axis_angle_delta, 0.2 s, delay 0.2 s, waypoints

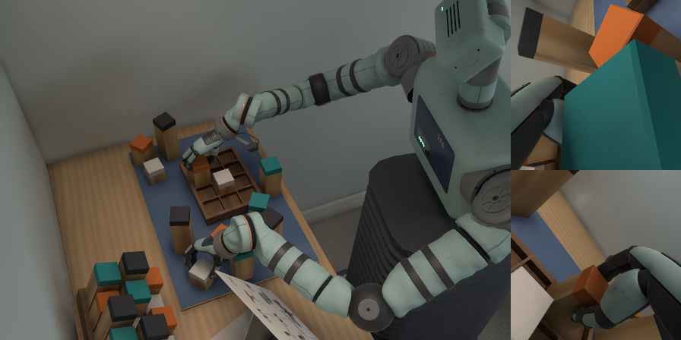R 613 -229 104, 26 -8 -96, 94 27 23, 40, tips 13 12 105, 17 64 105, 4 65 105. L 640 60 57, 23 25 -94, -74 67 0, 39, tips 13 -14 105, 17 -65 105, 3 -65 105. Base. Camera 641 716 1144, -12 -65 -75, -98 18 1

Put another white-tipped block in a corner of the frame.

right position: 0.0 0.0 -0.4; rotation: 0.44 0.19 -0.88 0.4; gripper: 2.5; thumb: 0.2 3.0 -0.8; index: 0.0 -1.9 -0.5; middle: 0.0 -1.1 -0.3
left position: 0.0 0.0 0.1; gripper: 2.4; thumb: 0.1 -2.9 -0.8; index: 0.0 1.9 -0.4; middle: 0.0 1.1 -0.3
base: 0.0 0.0 0.0
